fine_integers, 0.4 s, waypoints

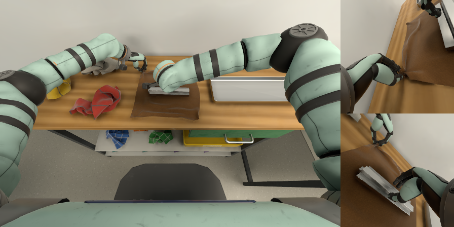R 505 6 889, 2 0 -100, 99 -10 2, 25, tips 12 21 105, 18 58 106, 3 58 106. L 632 142 867, 2 -2 -100, -63 78 -3, 0, tips 13 -37 102, 19 -47 105, 4 -45 103. Base. Head 0 55. Camera 127 1 1354, 47 0 -88, 0 -100 0
50477,634,88888,23172,20929,233,2471,1246,2071,10454,1787,5810,10559,340,5794,10580,63160,14150,86719,-10445,29550,-427,0,1263,-3663,10199,1861,-4707,10467,413,-4470,10266,0,0,0,-16,9596

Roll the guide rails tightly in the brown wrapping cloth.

51635,-442,90182,21963,22201,217,2689,1242,1941,10453,1787,5910,10559,340,5894,10580,63156,14162,86725,-10444,29547,-418,0,1472,-4509,9850,1688,-3813,10142,415,-4433,10248,-2,16,1,-45,9596
